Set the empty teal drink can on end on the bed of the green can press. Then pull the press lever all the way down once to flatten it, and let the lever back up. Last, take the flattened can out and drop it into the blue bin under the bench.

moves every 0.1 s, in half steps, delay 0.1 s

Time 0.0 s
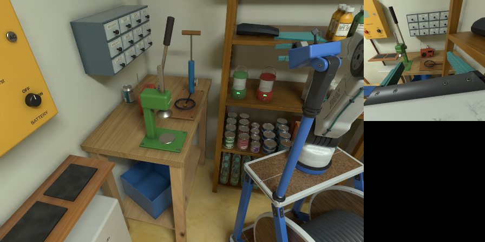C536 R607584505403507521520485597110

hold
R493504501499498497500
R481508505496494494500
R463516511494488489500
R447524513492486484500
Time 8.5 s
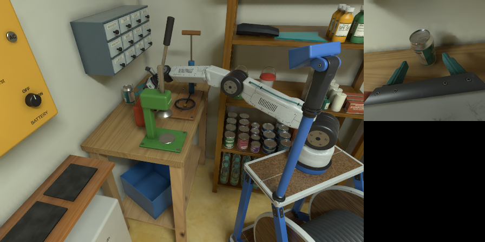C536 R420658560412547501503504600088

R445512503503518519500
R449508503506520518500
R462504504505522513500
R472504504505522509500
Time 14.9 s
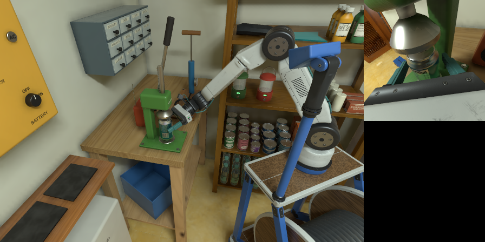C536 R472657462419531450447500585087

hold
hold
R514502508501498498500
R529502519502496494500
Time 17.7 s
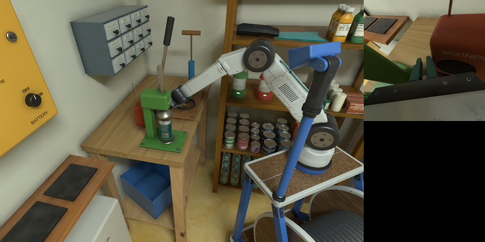C536 R444666487419553474470500595012

R493498549
R492500557
R490498556
R490500561
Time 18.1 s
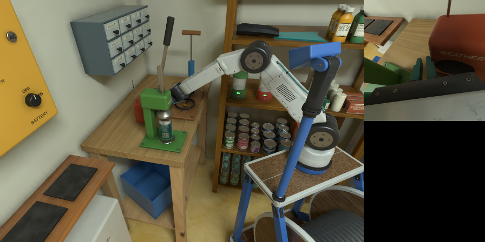C536 R442666496419553474470501595011

R492500562
R492500562
R492500557
R490500554
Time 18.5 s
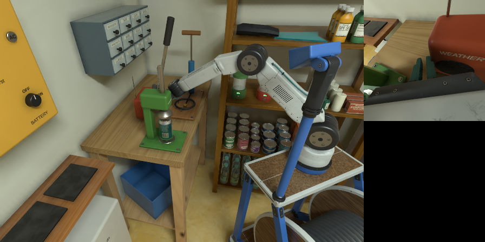C536 R440666507419553474470501595011

R493500549
R497500540
R504498521
R508494506
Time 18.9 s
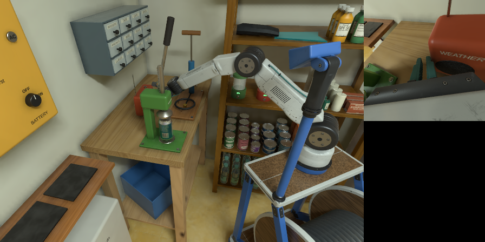C536 R439666514419553474470501595011

R508494501
hold
hold
R501496503
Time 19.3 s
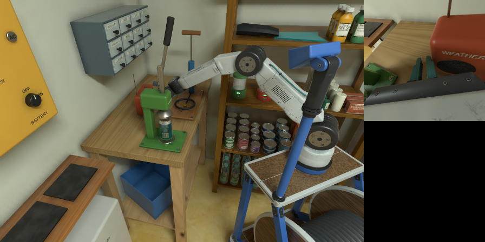C536 R440665515419553475471500596012

R502494501
R508490490501496498500
R517480481502490496500
R525464471505482493500
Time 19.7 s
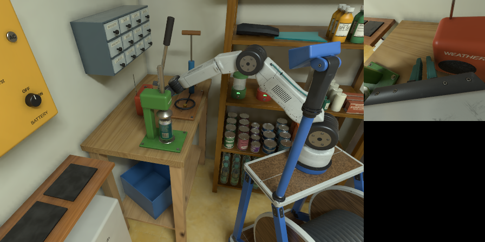C536 R441664513420554473468500595012

R533446466508476492500
R540424467509472493500
R545412471511470494500
R545404475511470494500
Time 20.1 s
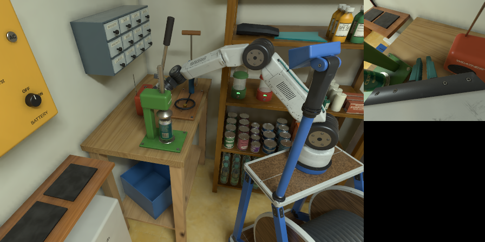C536 R449650506429560463451497587012

R542402476509470493517
R542400476509472495500
R543398475507472499539
R541398474506472500500
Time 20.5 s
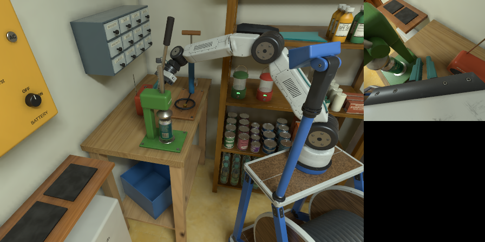C536 R459628501440565453433492574027

R539400473504472500528
R540398471502472501500
R539400469502474501500
R540398467501474503500
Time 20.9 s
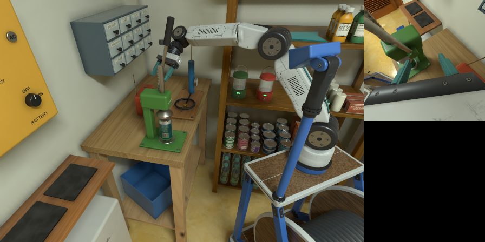C536 R468605495451567444419490558070

R538398466500474504500
R538398466497476507500
R537398463494476508500
R532398464494478508500
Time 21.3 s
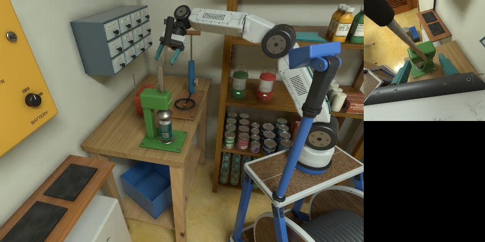C536 R477582487459565435410486542070

R528398459494480510500
R524402458490482513500
R517410459488484514500
R512422462486486512500
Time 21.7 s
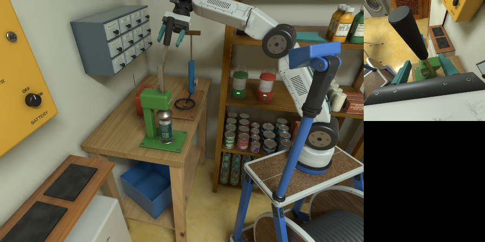C536 R483560478464558426407480529070

R507436466489488511480
R504454476491492507500
R504470484493496506460
R501486492497498503460
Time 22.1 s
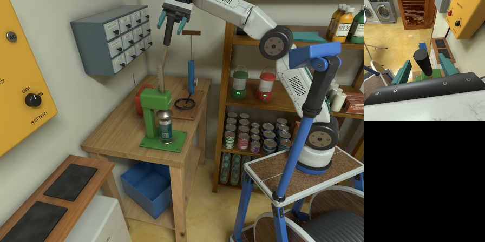C536 R484548472467550420406476524070

R502494496497500501460
R498502499500500500463
R500500500
hold
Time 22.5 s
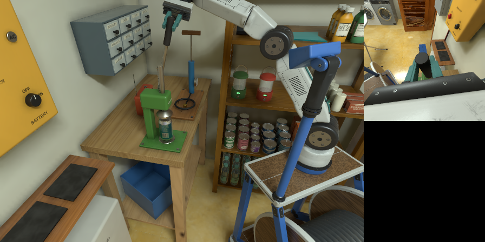C536 R484546471467548419406475524028

R500500500500500500500
hold
hold
R510502498500500504500
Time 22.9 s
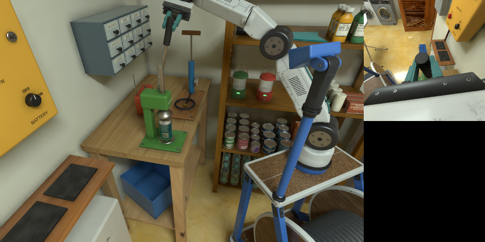C536 R484546471467548419406475524028

R522506494502500510500
R538512492505500515500
R548518488505500519500
R556522486506500522500
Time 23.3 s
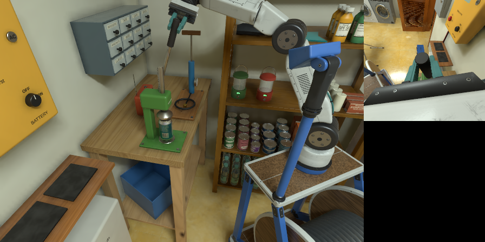C536 R491548469462546420409466523028

R556526486507500520500
R550526488506500518500
R541522491505500515500
R529518493504500510500
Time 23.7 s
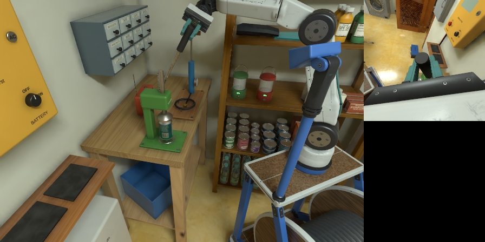C536 R502554466455543422416450521028

R521514496503500508500
R521514496504498506500
R525516493503498508500
R526516494
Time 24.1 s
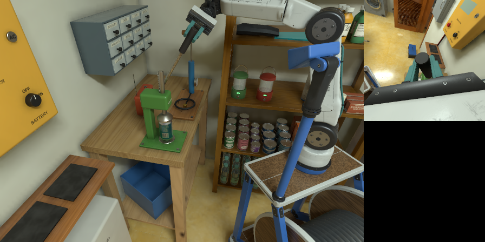C536 R505555466453542422418447522028

R512506498503500503500
hold
R502500501
R502500501
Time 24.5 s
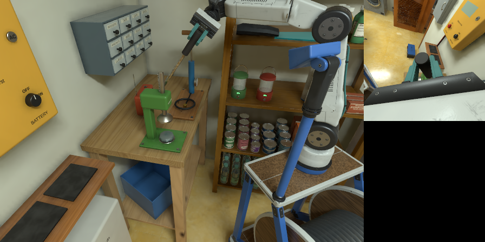C536 R508557465451541423420443521028

hold
R502500501
R504502500502500501500
R514508497502500505500
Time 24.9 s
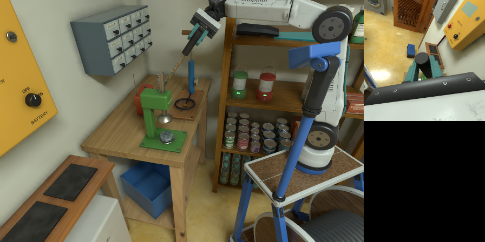C536 R508557465451541423420443521028

R524516495504500510500
R538530492506500518500
R550544488508500523500
R560560486509500530500
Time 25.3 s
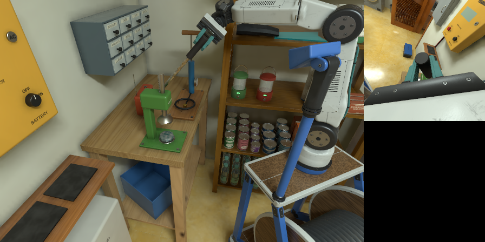C536 R515563463447537424427434519028

R564572486510500532500
R560580486510500534500
R556584486511500535500
R548588488511500535500
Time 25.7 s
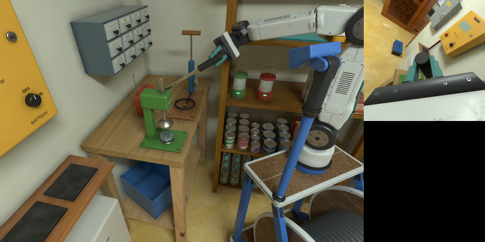C536 R528579460438526426448416514028

R543592490511500535500
R536594491510500534500
R529596493510500534500
R522598494510498534500
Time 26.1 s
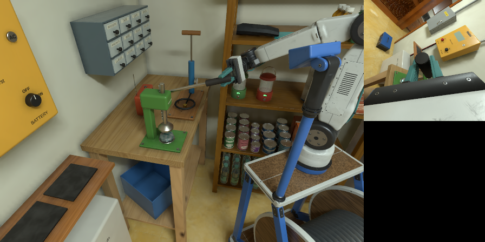C536 R537600458432513428474404507028

R515598495510498534500
R507598499510500532500
R502594501509500532500
R497582501508500527500
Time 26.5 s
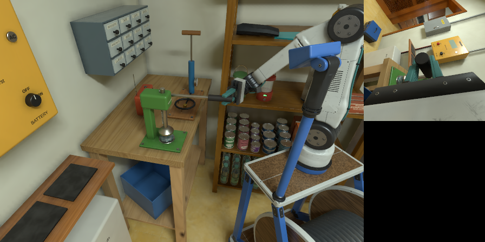C536 R540621457430499428501400500028

R495564502506500522500
R495544502505498515500
R497528501503498508500
R497512501501500503500
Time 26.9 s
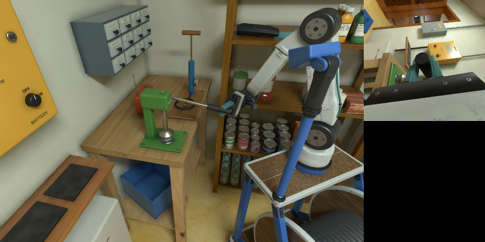C536 R539634457431491428517401496028

hold
hold
R502490501500500496500
R504470500498500488500
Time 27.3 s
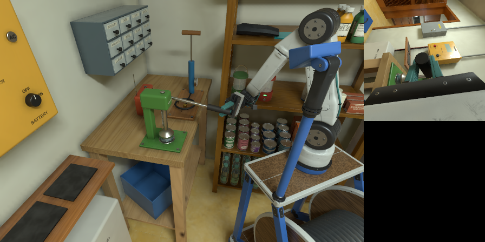C536 R539634457431491428517401496028

R504448500496500479500
R504432500495500474500
R500418500494500472500
R495408502494500467500
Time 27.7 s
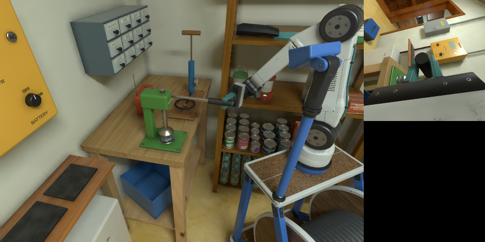C536 R540621457430500428499400501028

R488404504492500466500
R482404506492500466500
R475404507492500466500
R468406509490502466500
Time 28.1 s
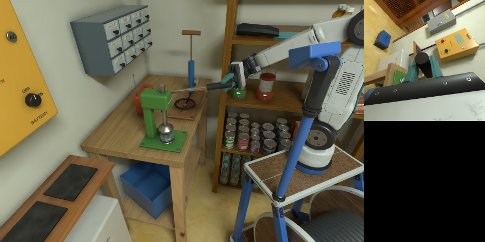C536 R538600457433514427473404507028

R461410510490502466500
R456412512490500466500
R449416513490500466500
R444420516490500468500
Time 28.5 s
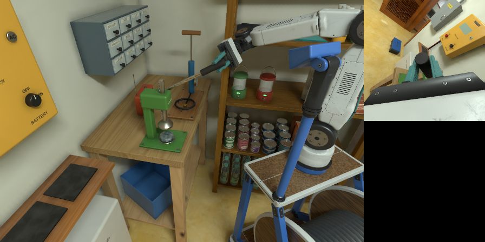C536 R529580460438528426447416513028

R439424516490500468500
R434428518490502466500
R430434518490502468500
R427440520490500468500
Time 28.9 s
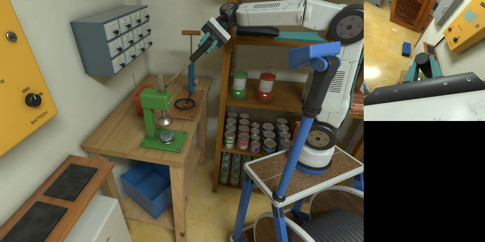C536 R515563463447539424426435518028

R424448521490500468500
R424454521491500470500
R424460521491502470500
R426466521492502473500
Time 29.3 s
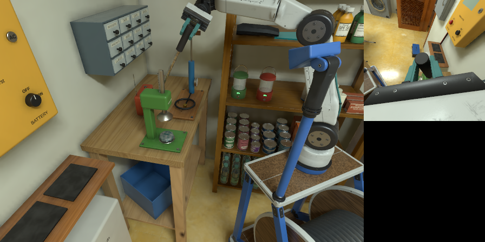C536 R499552467458546421412457521028

R436474519492502477500
R448480515494500484500
R465488511494500489500
R478494506496500494540
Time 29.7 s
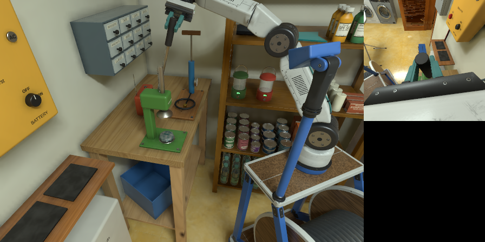C536 R485547470466549419406474523028

R490498504499500497540
R494498504498502499540
R494498504498502499540
R494498504498502499540
